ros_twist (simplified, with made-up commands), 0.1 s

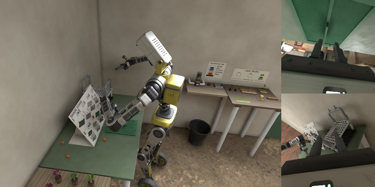R 558 -285 265, 45 88 -16, 75 -47 -47, 36. L 289 175 70, -55 -16 -82, 26 -97 2, 32. Base. Camera -225 1187 1073, 28 -79 -55, -93 -37 6

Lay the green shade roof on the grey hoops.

right_twist: {linear: {x: 0.000, y: 0.000, z: 0.000}, angular: {x: 0.00, y: 0.00, z: 0.00}}
right_gripper: {position: 0.036}
left_twist: {linear: {x: -0.032, y: 0.021, z: -0.021}, angular: {x: -0.05, y: 0.45, z: 0.08}}
left_gripper: {position: 0.032}
cmd_vel: {linear: {x: 0.000, y: 0.000}, angular: {z: 0.00}}
